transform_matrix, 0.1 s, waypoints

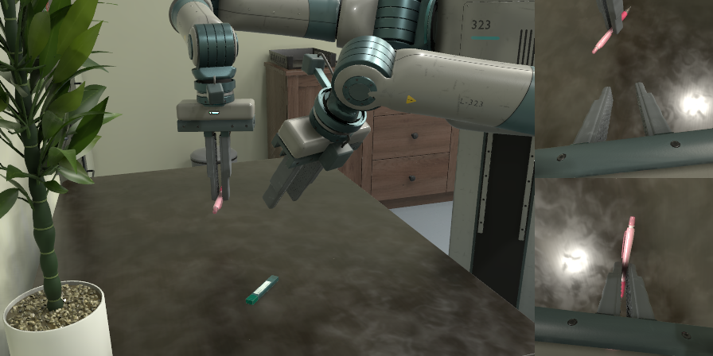R 500 -416 69, 0 -1 -100, 46 -89 0, 7. L 559 -255 112, -24 -58 -78, -93 37 1, 36. Camera 1248 127 408, -81 -48 -32, -50 86 -3
right matrix: 0.888 0.459 0.000 0.500 0.459 -0.888 -0.005 -0.416 -0.002 0.005 -1.000 0.069; gripper: 0.007
left matrix: -0.286 -0.927 -0.241 0.559 -0.724 0.374 -0.580 -0.255 0.628 0.008 -0.778 0.112; gripper: 0.036

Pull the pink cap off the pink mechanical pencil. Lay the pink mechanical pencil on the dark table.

right matrix: 0.679 0.734 -0.005 0.477 0.734 -0.679 0.006 -0.367 0.001 -0.008 -1.000 0.082; gripper: 0.000
left matrix: -0.440 -0.786 -0.436 0.537 -0.561 0.619 -0.550 -0.286 0.702 0.002 -0.713 0.090
